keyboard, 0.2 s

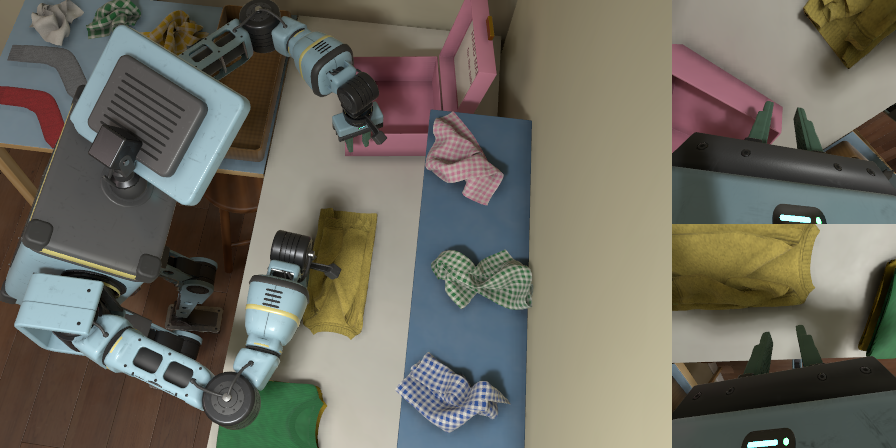R -98 1485 571, 0 100 1, 4 1 -100, 34. L 42 1476 942, 2 100 0, -93 2 -37, 30. Base. Camera 2399, -1 90 44, 100 1 0

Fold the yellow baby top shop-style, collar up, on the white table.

R> a6 s32
